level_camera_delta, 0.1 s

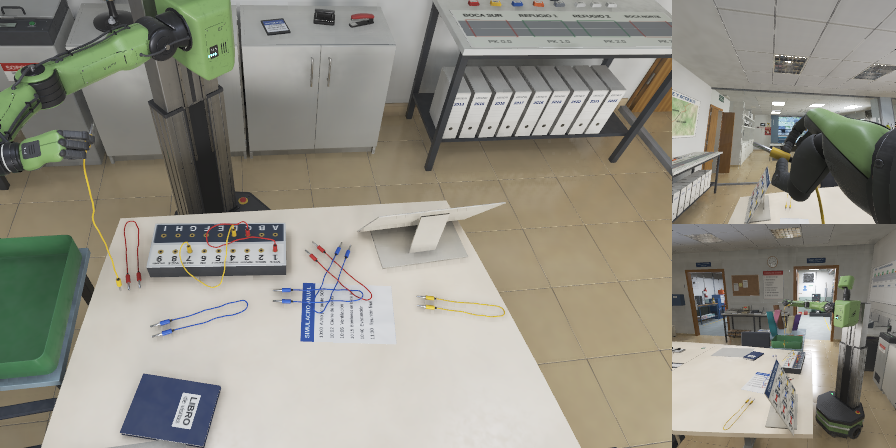R -484 763 814, 69 50 53, 69 -69 -25, 2, tips 20 34 106, 20 57 108, 7 46 62, -10 43 56. Base. Camera 1358, 6 77 63, 100 -8 0

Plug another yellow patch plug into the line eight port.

R500500500500500500498t500509496i501492496m500500500r500500500 B500500500
